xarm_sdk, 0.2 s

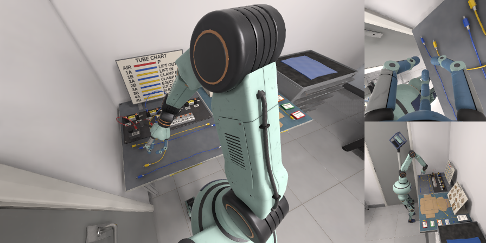R 322 234 145, -30 53 -79, 38 -70 -61, 28, tips 0 -22 147, 19 11 146, -19 11 146. Base. Head -20 53. Camera 38 184 709, 56 -21 -80, -34 -94 0
arm.set_servo_cartesian([322.2, 233.7, 145.0, -142.6, 0.1, 29.0])
arm.set_gripper_position(165)
arm.move_thumb(0.0, -21.7, 146.7)
arm.move_index(18.8, 11.1, 146.4)
arm.move_middle(-18.8, 11.2, 146.3)
base.move(0.0, 0.0, 0.0)
head.move(-20.1, 53.1)

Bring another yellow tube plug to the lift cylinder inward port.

arm.set_servo_cartesian([302.8, 242.6, 116.1, -137.3, -0.3, 14.3])
arm.set_gripper_position(167)
arm.move_thumb(0.0, -22.4, 147.0)
arm.move_index(18.7, 11.0, 146.4)
arm.move_middle(-18.6, 11.1, 146.3)
